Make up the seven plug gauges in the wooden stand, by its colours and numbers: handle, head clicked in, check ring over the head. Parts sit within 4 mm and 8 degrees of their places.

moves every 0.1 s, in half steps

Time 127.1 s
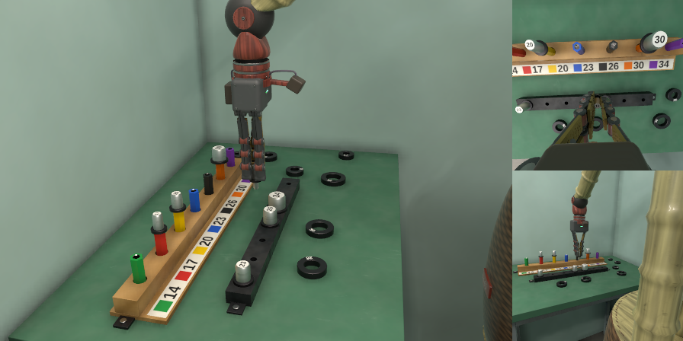C524 R495588452501600501525499597011e579457434

R439484417
R438482418
R438482418
R438482418
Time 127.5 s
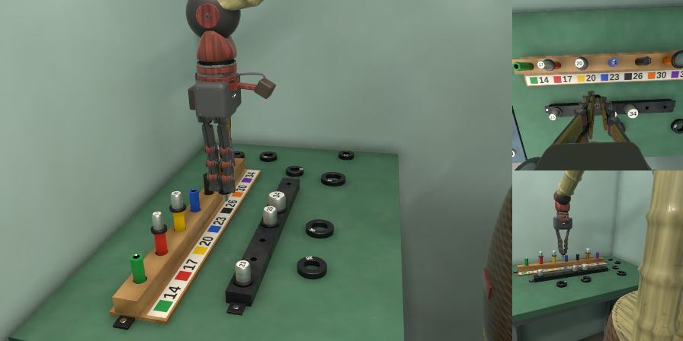C524 R482585434501600501525499597011e572461426

R438484418
R438482418
R438484418
R438482418
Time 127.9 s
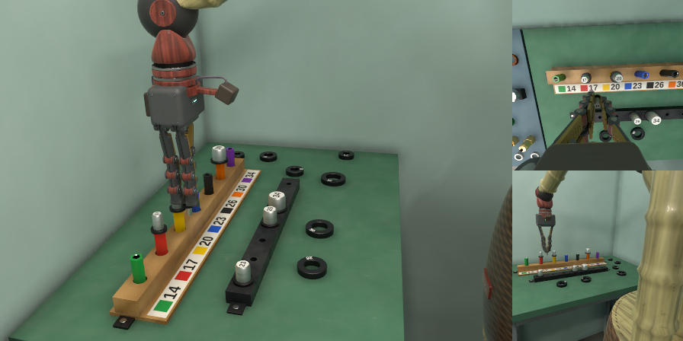C524 R468582417501600501525499597011e564467419

R439484417
R438484418
R442488422
R455502441
